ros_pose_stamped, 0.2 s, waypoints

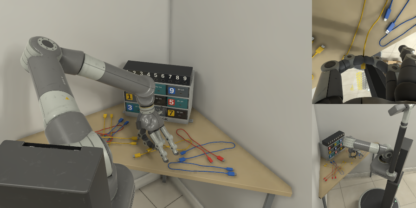R 486 -114 64, -19 -14 -97, -57 -79 23, 0, tips 0 -12 158, 30 101 173, 0 7 160, -30 100 174. Base. Camera -419 -239 955, 80 10 -59, 12 -99 -1
pose: {position: {x: 0.4861, y: -0.1138, z: 0.0639}, orientation: {x: 0.943, y: -0.311, z: -0.066, w: 0.098}}
gripper: {position: 0.0000}
thumb: {thumb_x: 0.0000, thumb_y: -0.0121, thumb_z: 0.1579}
index: {index_x: 0.0303, index_y: 0.1012, index_z: 0.1731}
middle: {middle_x: 0.0000, middle_y: 0.0075, middle_z: 0.1604}
ring: {ring_x: -0.0303, ring_y: 0.1000, ring_z: 0.1738}
base: {forward: 0.0000, left: 0.0000, turn_left: 0.000}

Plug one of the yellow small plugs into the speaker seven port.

pose: {position: {x: 0.4940, y: -0.1219, z: 0.0685}, orientation: {x: 0.977, y: -0.150, z: -0.057, w: 0.144}}
thumb: {thumb_x: 0.0000, thumb_y: 0.0004, thumb_z: 0.1504}
index: {index_x: 0.0303, index_y: 0.1033, index_z: 0.1716}
middle: {middle_x: 0.0000, middle_y: -0.0126, middle_z: 0.1469}
ring: {ring_x: -0.0303, ring_y: 0.1037, ring_z: 0.1722}
base: {forward: 0.0001, left: 0.0000, turn_left: 0.000}
